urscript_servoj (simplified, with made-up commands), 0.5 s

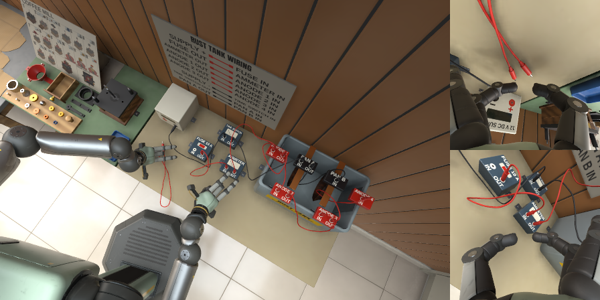R joints -33 11 12 129 -13 -47 61, 447 -333 894, 75 -8 -65, 45 -66 60, 22, tips 0 -21 129, 23 103 129, 0 19 131, -23 103 129. L joints 64 7 -99 82 -66 -47 84, 528 -23 813, 42 3 -91, -24 97 -8, 23, tips 0 21 129, 23 -103 129, 0 -19 130, -23 -102 129. Torso joints 821. Base. Camera 313 -423 1969, 26 8 -96, 26 -96 -1
right: servoj([-0.5789, 0.1998, 0.2109, 2.2526, -0.2323, -0.8137, 1.0580])
right: rq_move(210)
right: set_thumb([0.000, -0.021, 0.129])
right: set_index([0.023, 0.103, 0.129])
right: set_middle([0.000, 0.019, 0.131])
right: set_ring([-0.023, 0.103, 0.129])
left: servoj([1.1245, 0.1293, -1.7331, 1.4396, -1.1528, -0.8288, 1.4668])
left: rq_move(209)
left: set_thumb([0.000, 0.021, 0.129])
left: set_index([0.023, -0.103, 0.129])
left: set_middle([0.000, -0.019, 0.130])
left: set_ring([-0.023, -0.102, 0.129])
set_torso([0.821])
set_base([0.000, 0.000, 0.0000])

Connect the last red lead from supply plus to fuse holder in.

right: servoj([-0.5793, 0.1991, 0.2103, 2.2536, -0.2309, -0.8140, 1.0565])
right: set_index([0.023, 0.103, 0.128])
right: set_ring([-0.023, 0.103, 0.128])
left: servoj([1.0811, 0.0737, -1.8270, 1.2610, -0.9422, -0.7786, 1.3174])
left: rq_move(210)
left: set_index([0.023, -0.103, 0.130])
left: set_middle([0.000, -0.020, 0.130])
set_base([0.000, 0.000, -0.0001])
